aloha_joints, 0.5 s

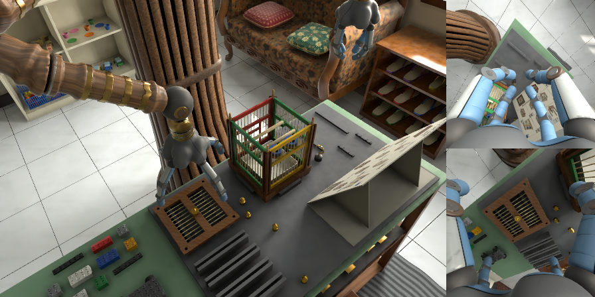R joints 56 92 -134 126 63 -54 65, 463 -286 187, 0 0 -100, 98 21 0, 195, tips 0 -127 167, 124 0 169, 0 124 169, -124 0 169. L joints 84 72 -99 135 70 -96 -44, 460 362 340, 0 0 -100, 9 100 0, 36, tips 0 28 179, 28 0 179, 0 -28 179, -28 1 178. Torso joints 541. Base. Camera 1054 -528 973, -58 35 -73, 58 81 -7
[1.467, 1.258, -1.736, 2.351, 1.227, -1.672, -0.764, 0.19, 0.000, 0.028, 0.179, 0.028, 0.000, 0.179, 0.000, -0.028, 0.179, -0.028, 0.001, 0.178, 0.982, 1.607, -2.332, 2.195, 1.097, -0.948, 1.143, 1.00, 0.000, -0.127, 0.167, 0.124, 0.000, 0.169, 0.000, 0.124, 0.169, -0.124, 0.000, 0.169, 0.541, 0.000, 0.000, 0.000]

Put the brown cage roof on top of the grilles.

[1.467, 1.259, -1.735, 2.352, 1.228, -1.673, -0.764, 0.18, 0.000, 0.028, 0.179, 0.028, -0.001, 0.178, 0.001, -0.028, 0.178, -0.028, 0.000, 0.179, 1.047, 1.413, -2.352, 2.006, 1.006, -0.971, 1.185, 1.00, 0.000, -0.128, 0.166, 0.129, 0.000, 0.166, 0.000, 0.129, 0.166, -0.128, 0.000, 0.166, 0.541, 0.000, 0.000, 0.000]
